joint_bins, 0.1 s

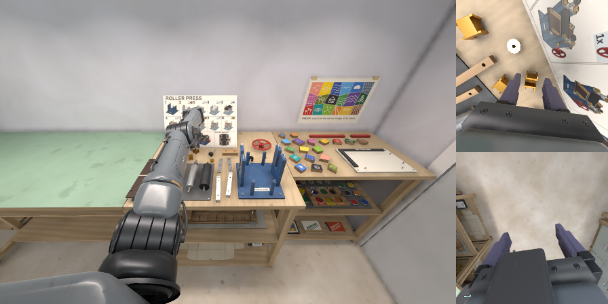R joints -18 139 35 110 -78 45 138, 420 -330 260, 0 0 -100, 0 -100 0, 94. L joints -21 99 -57 24 -40 70 13, 59 926 37, -1 0 -100, 70 72 0, 46. Torso joints 559. Base. Head 83 36. Camera 171 87 603, 10 80 -59, 99 -12 0

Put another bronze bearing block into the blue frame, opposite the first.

128 128 128 128 128 128 128 255 125 127 129 128 134 128 134 124 128 128 128 128 128 128
